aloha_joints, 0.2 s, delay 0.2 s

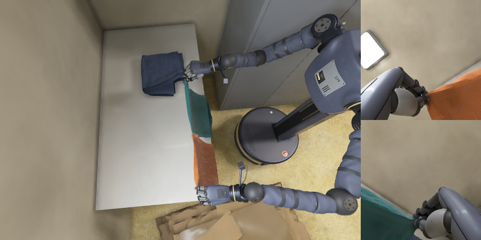R joints 38 12 -19 96 -3 -59 27, 722 -167 1113, 60 2 -80, 80 -4 60, 0, tips 14 39 124, 22 50 126, 3 48 125, -13 47 122, -28 49 109. L joints 70 55 -71 76 45 -21 38, 758 369 1111, 57 -9 -82, -82 5 -57, 0, tips 23 -44 123, 23 -56 127, 6 -42 121, -12 -47 122, -28 -49 109. Torso joints 778. Base. Camera 820 363 2025, -3 -33 -94, -99 15 -2
[1.225, 0.968, -1.238, 1.319, 0.793, -0.370, 0.660, 0.00, 0.023, -0.044, 0.123, 0.023, -0.056, 0.127, 0.006, -0.042, 0.121, -0.012, -0.047, 0.122, -0.028, -0.049, 0.109, 0.664, 0.204, -0.339, 1.669, -0.053, -1.024, 0.465, 0.00, 0.014, 0.039, 0.124, 0.022, 0.050, 0.126, 0.003, 0.048, 0.125, -0.013, 0.047, 0.122, -0.028, 0.049, 0.109, 0.778, 0.000, 0.000, 0.000]

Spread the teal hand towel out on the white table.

[1.213, 0.853, -1.278, 1.119, 0.810, -0.247, 0.610, 0.00, 0.022, -0.080, 0.100, 0.018, -0.024, 0.112, 0.005, -0.039, 0.119, -0.012, -0.047, 0.122, -0.028, -0.050, 0.109, 0.696, 0.228, -0.409, 1.493, -0.091, -0.864, 0.566, 0.00, 0.021, 0.080, 0.099, 0.018, 0.024, 0.112, 0.005, 0.036, 0.118, -0.013, 0.048, 0.122, -0.028, 0.049, 0.109, 0.778, 0.000, 0.000, 0.000]
